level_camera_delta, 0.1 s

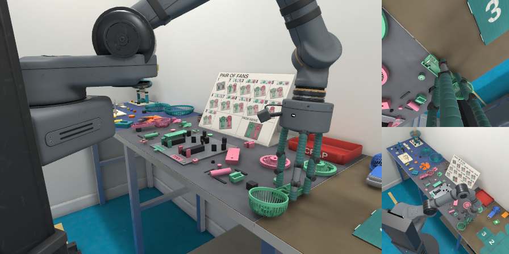R 223 289 504, -12 99 -9, 63 1 -78, 52. Base. Camera 319, -1 26 96, 100 3 0

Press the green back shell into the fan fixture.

R500500500500500500496 B500500500
